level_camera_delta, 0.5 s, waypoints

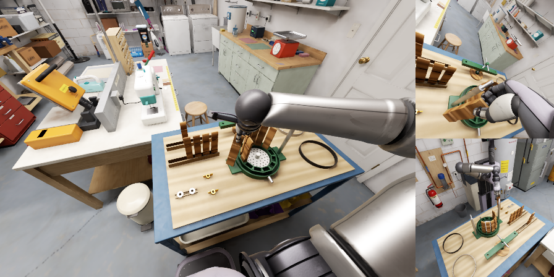R 105 346 324, -9 100 -3, 44 7 90, 5, tips 13 30 106, 18 48 103, 4 48 106, -8 34 56. Base. Head -16 47. Camera 1500, 0 73 68, 100 0 0

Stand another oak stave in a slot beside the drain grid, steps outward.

R603561526503532489495t499512496i500494498m500493497r500501500 B500500500
